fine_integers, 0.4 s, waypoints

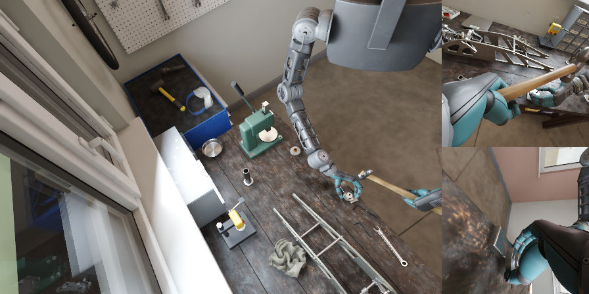R 436 63 27, 67 36 -65, -42 91 8, 45, tips 15 17 124, 21 77 125, 4 77 125, -13 75 122. L 420 237 160, -51 -53 -67, -86 38 34, 0, tips 11 -59 111, 20 -40 110, 5 -39 70, -9 -37 63. Base. Camera 968 -103 1243, -43 -35 -83, -36 91 -20
43578,6267,2716,-4482,22516,3168,4480,1508,1737,12444,2053,7721,12546,380,7713,12502,-1256,7474,12188,42002,23691,15991,13983,-18481,1660,0,1132,-5860,11104,2019,-4043,10963,525,-3903,7005,-913,-3676,6316,0,0,0

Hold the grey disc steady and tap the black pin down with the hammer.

43368,6165,2707,-4482,22513,3166,2591,1501,2444,12325,2053,7174,12497,380,7385,12502,-1255,7102,12186,42057,23682,16128,13878,-18442,1811,0,1558,-7988,9483,1932,-3334,10525,608,-3648,6819,-884,-4029,6168,-7,-8,0
